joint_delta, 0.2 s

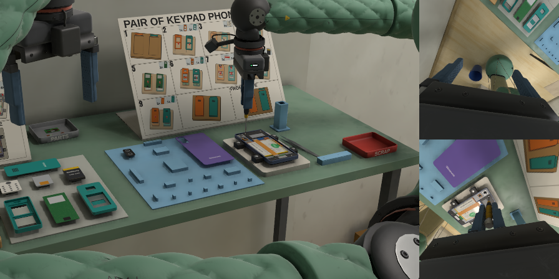R joints 110 59 -98 117 -77 94 -172, 669 -287 107, 0 -2 -100, 76 -65 1, 15. L joints 119 65 -83 120 -61 112 -118, 550 328 302, 0 0 -100, 0 -100 0, 110. Torso joints 489. Camera -111 798 604, 58 -71 -41, -77 -64 3

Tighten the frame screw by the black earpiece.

R497501501499502497498486
